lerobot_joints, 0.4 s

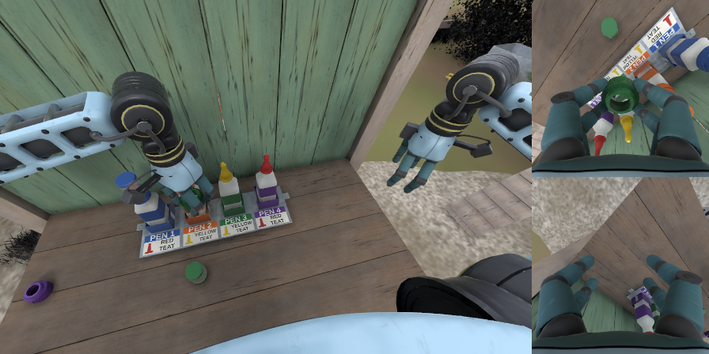R joints -35 79 50 123 -90 107 69, 344 -411 240, 0 0 -100, -73 68 0, 67, tips 19 -42 131, 19 42 131, -19 42 131, -19 -42 131. L joints 95 36 -85 116 -82 96 125, 385 82 244, 0 1 -100, 71 70 0, 31, tips 19 24 130, 19 -23 130, -19 -25 131, -19 23 130. Torso joints 701. Base. Camera 126 -19 614, 60 -15 -79, -24 -97 0
{"right_j1.pos": -34.9, "right_j2.pos": 78.8, "right_j3.pos": 49.8, "right_j4.pos": 123.0, "right_j5.pos": -90.0, "right_j6.pos": 106.7, "right_j7.pos": 68.6, "right_grip.pos": 60, "right_thumb_x.pos": 18.6, "right_thumb_y.pos": -41.8, "right_thumb_z.pos": 131.0, "right_index_x.pos": 18.6, "right_index_y.pos": 41.8, "right_index_z.pos": 131.1, "right_middle_x.pos": -18.6, "right_middle_y.pos": 41.8, "right_middle_z.pos": 131.1, "right_ring_x.pos": -18.6, "right_ring_y.pos": -41.9, "right_ring_z.pos": 131.0, "left_j1.pos": 95.4, "left_j2.pos": 36.2, "left_j3.pos": -85.1, "left_j4.pos": 116.2, "left_j5.pos": -82.4, "left_j6.pos": 95.6, "left_j7.pos": 125.2, "left_grip.pos": 28, "left_thumb_x.pos": 18.8, "left_thumb_y.pos": 23.8, "left_thumb_z.pos": 130.2, "left_index_x.pos": 18.6, "left_index_y.pos": -23.5, "left_index_z.pos": 130.3, "left_middle_x.pos": -18.6, "left_middle_y.pos": -24.6, "left_middle_z.pos": 130.7, "left_ring_x.pos": -18.6, "left_ring_y.pos": 23.4, "left_ring_z.pos": 130.5, "t1.pos": 700.7, "forward.pos": 0.0, "left.pos": 0.0, "turn_left.pos": 0.0}

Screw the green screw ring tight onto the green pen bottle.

{"right_j1.pos": -34.8, "right_j2.pos": 78.8, "right_j3.pos": 49.9, "right_j4.pos": 123.0, "right_j5.pos": -89.8, "right_j6.pos": 106.9, "right_j7.pos": 68.6, "right_grip.pos": 61, "right_thumb_x.pos": 18.6, "right_thumb_y.pos": -42.5, "right_thumb_z.pos": 131.1, "right_index_x.pos": 18.6, "right_index_y.pos": 42.2, "right_index_z.pos": 131.1, "right_middle_x.pos": -18.6, "right_middle_y.pos": 42.2, "right_middle_z.pos": 131.1, "right_ring_x.pos": -18.6, "right_ring_y.pos": -42.2, "right_ring_z.pos": 131.0, "left_j1.pos": 98.6, "left_j2.pos": 17.9, "left_j3.pos": -85.7, "left_j4.pos": 87.7, "left_j5.pos": -81.8, "left_j6.pos": 96.9, "left_j7.pos": 136.9, "left_grip.pos": 15, "left_thumb_x.pos": 18.6, "left_thumb_y.pos": 17.0, "left_thumb_z.pos": 128.4, "left_index_x.pos": 18.6, "left_index_y.pos": -13.1, "left_index_z.pos": 127.1, "left_middle_x.pos": -18.6, "left_middle_y.pos": -12.0, "left_middle_z.pos": 127.3, "left_ring_x.pos": -18.6, "left_ring_y.pos": 12.8, "left_ring_z.pos": 127.0, "t1.pos": 700.0, "forward.pos": -0.2, "left.pos": 0.0, "turn_left.pos": 0.0}
